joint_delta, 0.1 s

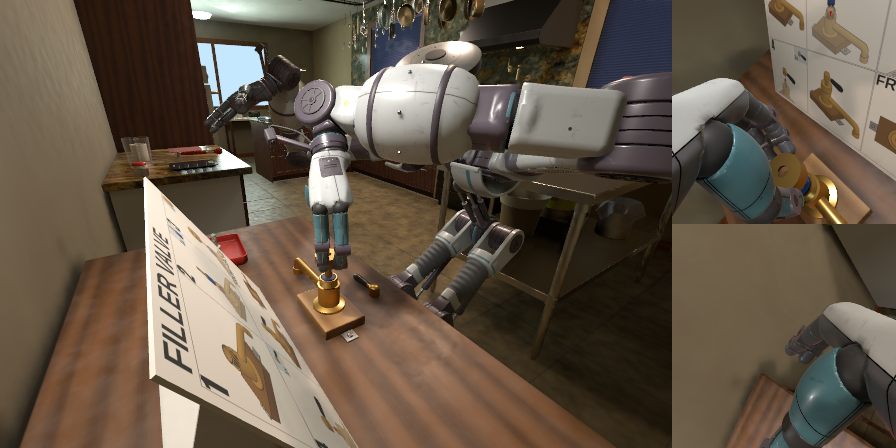R joints 105 53 -29 123 58 -95 139, 752 -231 333, 62 69 -36, 54 -72 -44, 119, tips 21 -14 152, 30 130 154, 6 130 155. L joints 150 55 -102 114 76 -115 125, 695 339 128, -1 1 -100, -26 -97 0, 36, tips 22 -29 153, 34 -85 155, 8 -85 155. Torso joints 273. Camera 886 757 375, -41 -82 -39, -89 45 -1

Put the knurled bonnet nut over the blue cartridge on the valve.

L499499501502501499504485t502483496i499509498m500509497
